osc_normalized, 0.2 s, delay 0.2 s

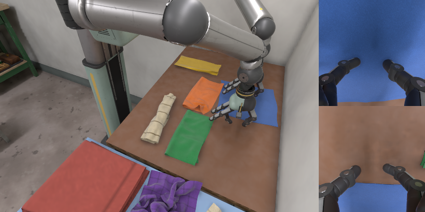R 612 -77 837, 10 0 -100, -99 -9 -10, 36, tips 0 -28 145, 23 102 129, 0 26 146, -23 103 129. L 621 121 832, 9 1 -100, 99 9 9, 37, tips 0 28 145, 23 -103 129, 0 -27 147, -23 -103 129. Base. Camera 565 -669 1429, -33 63 -70, 89 45 -2

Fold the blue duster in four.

[0.055, 0.152, -0.022, 0.002, 0.047, 0.028, 0.42, 0.000, 0.000, 0.000, 0.000, 0.000, 0.000, 0.000, 0.000, 0.000, 0.000, 0.000, 0.000, -0.019, 0.201, -0.012, 0.002, 0.036, 0.025, 0.42, 0.000, 0.000, 0.000, 0.000, 0.000, 0.000, 0.000, 0.000, 0.000, 0.000, 0.000, 0.000, 0.000, 0.000, 0.000]
